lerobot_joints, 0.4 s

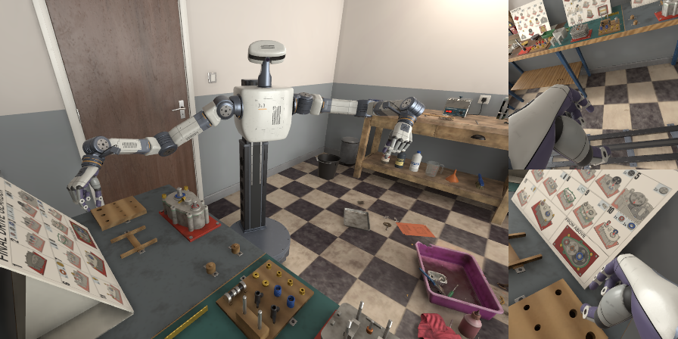R joints -9 59 48 68 66 -64 -7, 409 -775 916, 26 13 -96, 81 -58 14, 14, tips 15 27 124, 15 67 125, 6 44 74, -10 41 66, -21 39 60. L joints 74 73 -63 85 116 -75 -24, 533 380 1025, -19 -24 -95, -77 64 -1, 41, tips 15 -8 124, 15 -85 126, 7 -44 74, -10 -40 66, -22 -39 60. Torso joints 668. Base. Camera 1262 -484 1379, -86 31 -41, 33 94 1
{"right_j1.pos": -9.0, "right_j2.pos": 58.5, "right_j3.pos": 47.9, "right_j4.pos": 68.1, "right_j5.pos": 66.1, "right_j6.pos": -64.2, "right_j7.pos": -7.1, "right_grip.pos": 14, "right_thumb_x.pos": 14.8, "right_thumb_y.pos": 26.7, "right_thumb_z.pos": 124.4, "right_index_x.pos": 15.2, "right_index_y.pos": 67.3, "right_index_z.pos": 125.1, "right_middle_x.pos": 6.5, "right_middle_y.pos": 43.7, "right_middle_z.pos": 74.3, "right_ring_x.pos": -9.9, "right_ring_y.pos": 40.6, "right_ring_z.pos": 66.5, "right_little_x.pos": -21.0, "right_little_y.pos": 39.4, "right_little_z.pos": 59.7, "left_j1.pos": 73.8, "left_j2.pos": 72.6, "left_j3.pos": -62.8, "left_j4.pos": 85.1, "left_j5.pos": 116.0, "left_j6.pos": -75.1, "left_j7.pos": -24.1, "left_grip.pos": 43, "left_thumb_x.pos": 15.3, "left_thumb_y.pos": -8.3, "left_thumb_z.pos": 124.5, "left_index_x.pos": 14.8, "left_index_y.pos": -85.3, "left_index_z.pos": 125.7, "left_middle_x.pos": 6.6, "left_middle_y.pos": -43.6, "left_middle_z.pos": 74.4, "left_ring_x.pos": -9.9, "left_ring_y.pos": -39.8, "left_ring_z.pos": 65.8, "left_little_x.pos": -21.5, "left_little_y.pos": -38.8, "left_little_z.pos": 59.9, "t1.pos": 668.4, "forward.pos": 0.0, "left.pos": 0.0, "turn_left.pos": 0.0}

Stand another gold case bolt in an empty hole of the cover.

{"right_j1.pos": -0.6, "right_j2.pos": 61.6, "right_j3.pos": 43.1, "right_j4.pos": 55.8, "right_j5.pos": 58.5, "right_j6.pos": -58.0, "right_j7.pos": 13.1, "right_grip.pos": 14, "right_thumb_x.pos": 14.8, "right_thumb_y.pos": 26.9, "right_thumb_z.pos": 124.3, "right_index_x.pos": 15.1, "right_index_y.pos": 67.8, "right_index_z.pos": 125.6, "right_middle_x.pos": 6.4, "right_middle_y.pos": 43.7, "right_middle_z.pos": 73.8, "right_ring_x.pos": -10.0, "right_ring_y.pos": 40.6, "right_ring_z.pos": 66.0, "right_little_x.pos": -21.4, "right_little_y.pos": 39.4, "right_little_z.pos": 59.0, "left_j1.pos": 73.8, "left_j2.pos": 72.6, "left_j3.pos": -62.8, "left_j4.pos": 85.1, "left_j5.pos": 116.0, "left_j6.pos": -75.1, "left_j7.pos": -24.1, "left_grip.pos": 43, "left_thumb_x.pos": 15.3, "left_thumb_y.pos": -8.6, "left_thumb_z.pos": 124.5, "left_index_x.pos": 14.8, "left_index_y.pos": -85.1, "left_index_z.pos": 125.7, "left_middle_x.pos": 6.6, "left_middle_y.pos": -43.6, "left_middle_z.pos": 74.5, "left_ring_x.pos": -9.9, "left_ring_y.pos": -39.8, "left_ring_z.pos": 65.7, "left_little_x.pos": -21.3, "left_little_y.pos": -38.8, "left_little_z.pos": 59.9, "t1.pos": 668.4, "forward.pos": -0.1, "left.pos": 0.0, "turn_left.pos": 0.0}
